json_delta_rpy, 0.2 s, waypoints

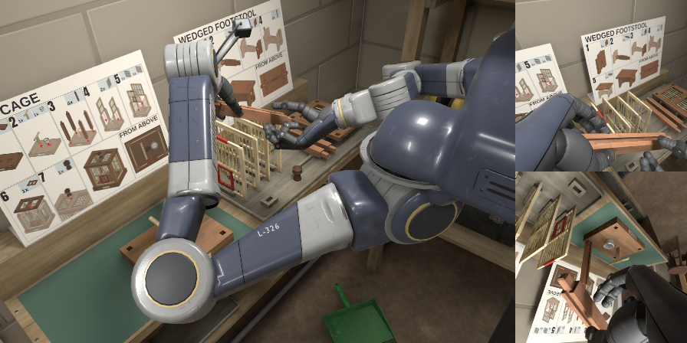R 447 64 313, 94 28 17, 4 43 -90, 33, tips 15 23 124, 24 71 125, 6 71 126, -10 40 65, -21 39 59. L 488 139 356, -8 -54 -84, -98 20 -3, 17, tips 15 -31 124, 22 -62 126, 4 -62 126, -13 -56 122, -28 -58 109. Base. Camera -68 610 751, 58 -54 -61, -72 -70 -5

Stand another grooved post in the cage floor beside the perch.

{"right": {"position": {"x": -16.7, "y": -5.3, "z": -2.5}, "rotation": {"roll": 0.0, "pitch": 0.0, "yaw": -0.1}, "thumb": {"thumb_x": 0.2, "thumb_y": 0.1, "thumb_z": 0.0}, "index": {"index_x": 0.0, "index_y": 0.1, "index_z": 0.0}, "middle": {"middle_x": 0.0, "middle_y": -0.1, "middle_z": 0.0}, "ring": {"ring_x": -0.2, "ring_y": 0.1, "ring_z": 0.3}, "little": {"little_x": 0.3, "little_y": 0.0, "little_z": 0.0}}, "left": {"position": {"x": 0.0, "y": 0.0, "z": 0.1}, "grip": 0.02, "thumb": {"thumb_x": 1.9, "thumb_y": -20.1, "thumb_z": -7.8}, "index": {"index_x": -1.0, "index_y": 12.1, "index_z": -4.0}, "middle": {"middle_x": 0.2, "middle_y": 8.2, "middle_z": -3.1}, "ring": {"ring_x": 0.0, "ring_y": -0.6, "ring_z": 0.0}, "little": {"little_x": 0.2, "little_y": 0.4, "little_z": 0.0}}, "base": {"forward": 0.0, "left": -0.1, "turn_left": 0.0}}
